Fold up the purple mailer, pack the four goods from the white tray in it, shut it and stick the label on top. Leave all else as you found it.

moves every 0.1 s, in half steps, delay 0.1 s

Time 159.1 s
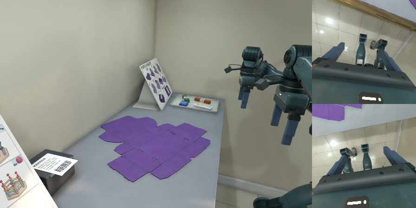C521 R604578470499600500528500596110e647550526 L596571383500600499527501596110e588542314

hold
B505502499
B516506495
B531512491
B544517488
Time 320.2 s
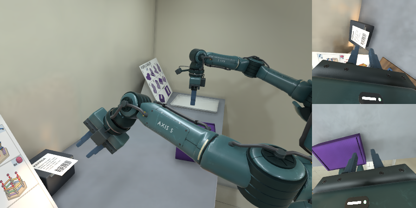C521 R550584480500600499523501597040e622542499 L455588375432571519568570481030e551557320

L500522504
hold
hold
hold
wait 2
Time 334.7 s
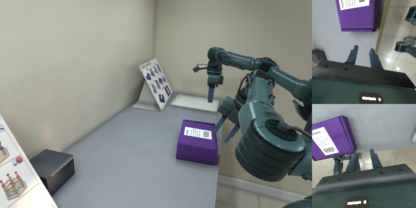C521 R572581486500600500523500597035e641544509 L560586404467593518582538456035e552548325

R500500500
hold
hold
hold
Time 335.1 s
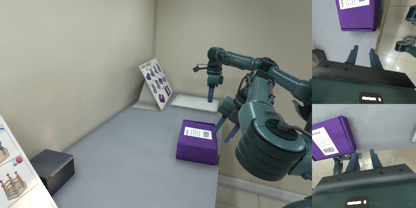C521 R572581486500600500523500597035e641543509 L560586404467593517582538456035e552548326

hold
hold
hold
hold
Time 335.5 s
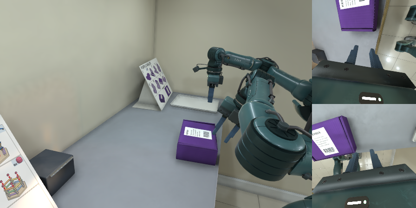C521 R572581486500600500523500597035e641543509 L560586404467593517582538456035e552548326

done
